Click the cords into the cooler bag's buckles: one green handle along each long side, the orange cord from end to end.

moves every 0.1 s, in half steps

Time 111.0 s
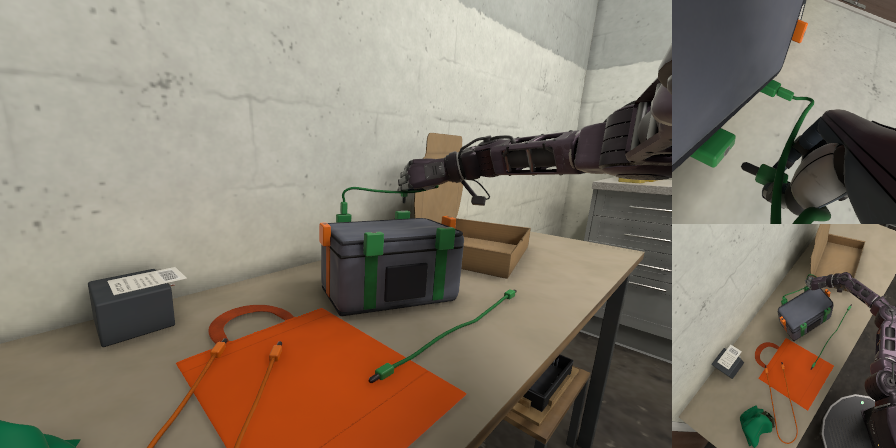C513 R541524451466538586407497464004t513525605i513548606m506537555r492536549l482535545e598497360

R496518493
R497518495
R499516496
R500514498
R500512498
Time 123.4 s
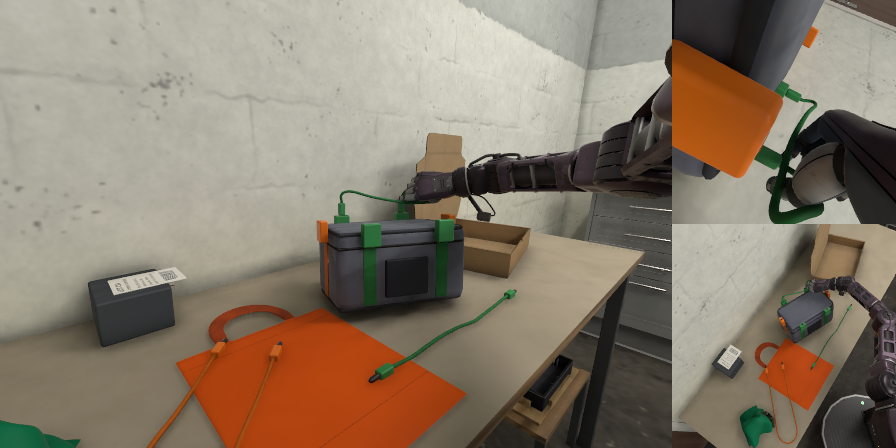C513 R545530450463537585407492464005t512532604i511563606m506536557r492534551l482533546e595503360

hold
Rm500500502r500500502
hold
Rm499500501r500500501
hold
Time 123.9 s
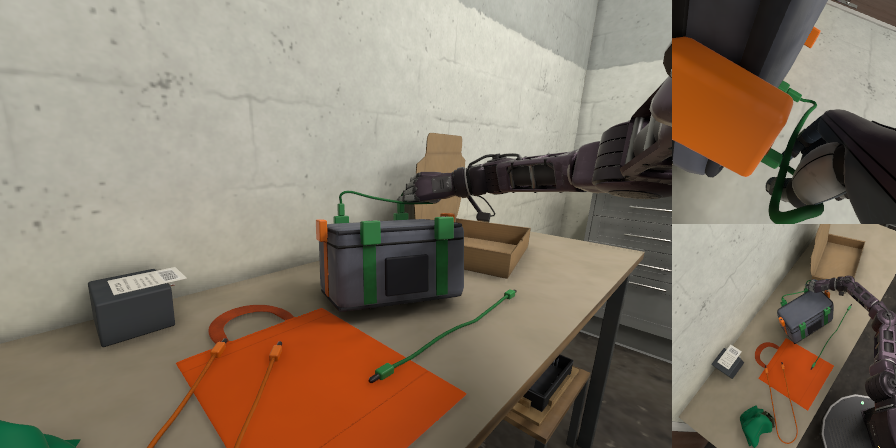C513 R545530450463537585407492464006t512531604i511564607m505536560r492534554l482533548e595503360

hold
Rm500500501
hold
Rl501500501
hold
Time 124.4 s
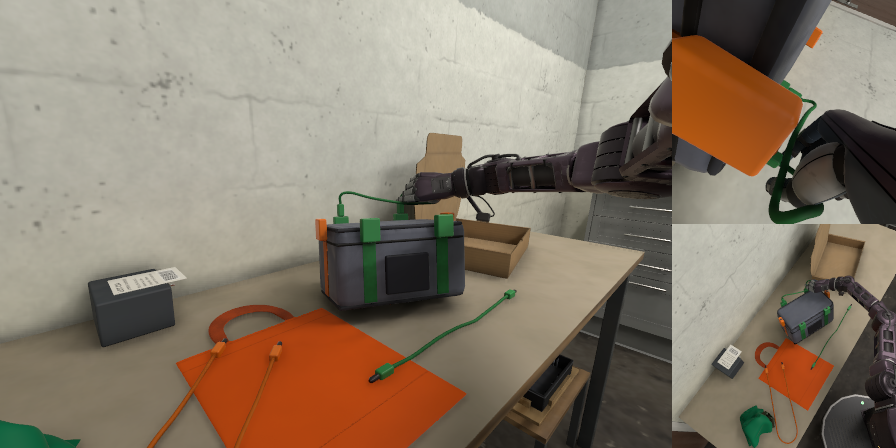C513 R544530451464537585407492464006t512531604i511564607m505536561r492534554l482533549e595503360

hold
hold
hold
hold
hold
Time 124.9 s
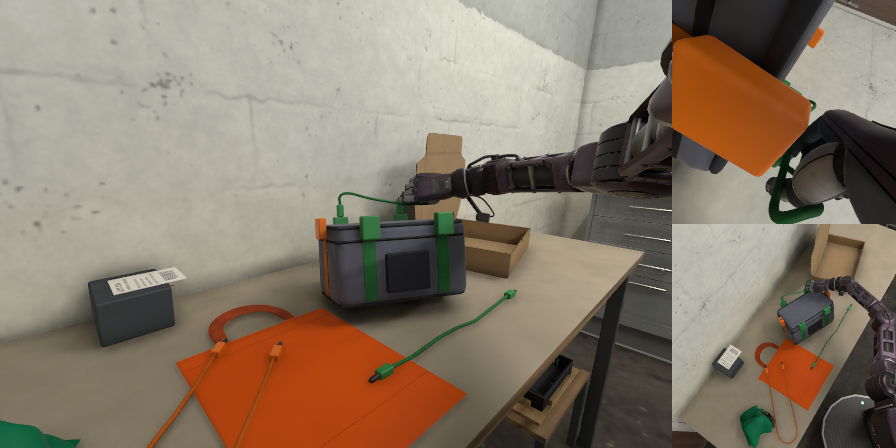C513 R544531451464537585407492464006t512531604i511564607m505536561r492534554l482533549e595503360

hold
hold
hold
hold
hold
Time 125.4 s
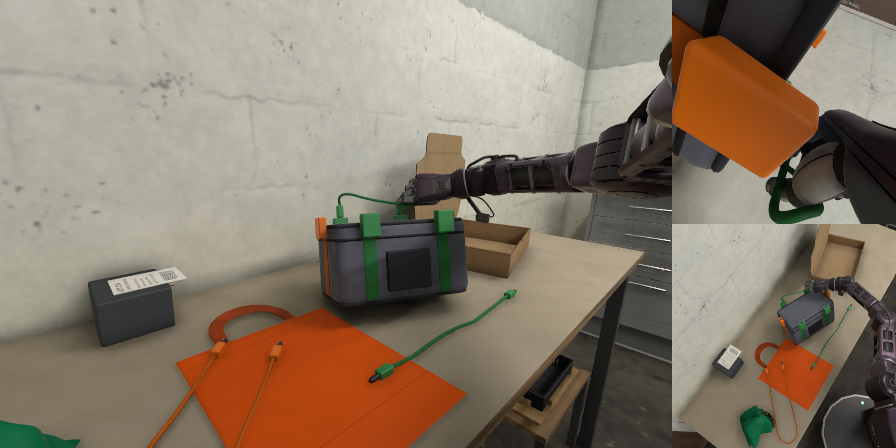C513 R544531451464538585407493464007t512531604i511565607m505536561r492534554l482533549e595503360

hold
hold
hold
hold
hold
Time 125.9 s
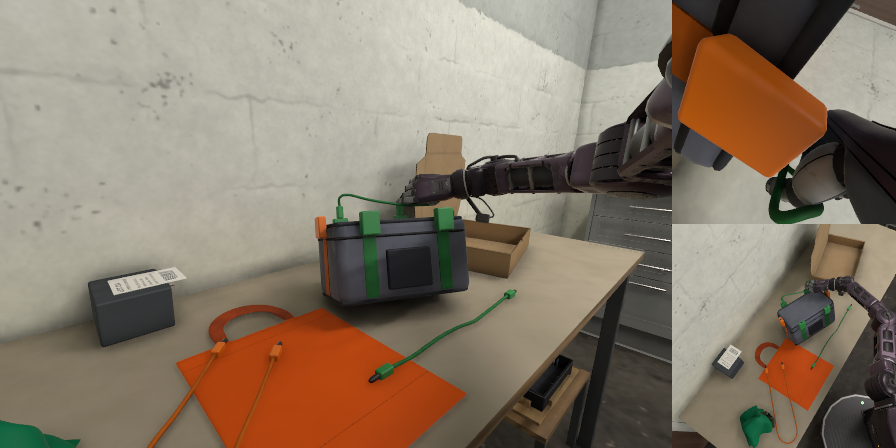C513 R544531451464538585407493464007t512531604i511565607m505536561r492534554l482533549e595503360

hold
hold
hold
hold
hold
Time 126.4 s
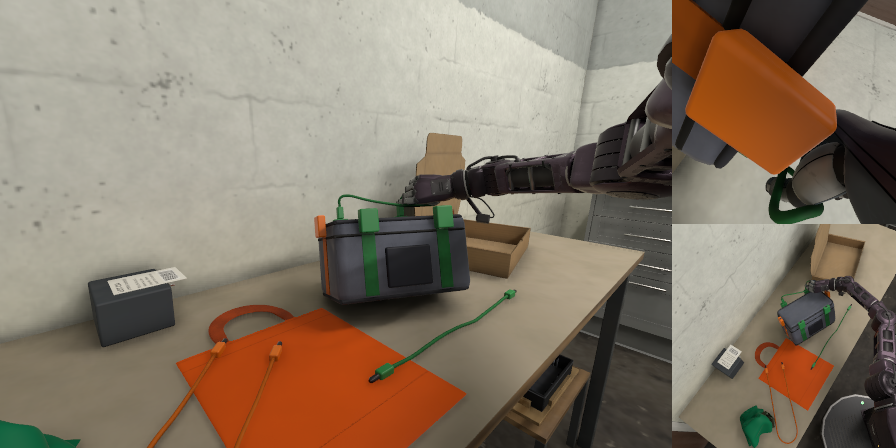C513 R545532451464538585407493464007t512531604i511564607m505536561r492534554l482533549e595503360

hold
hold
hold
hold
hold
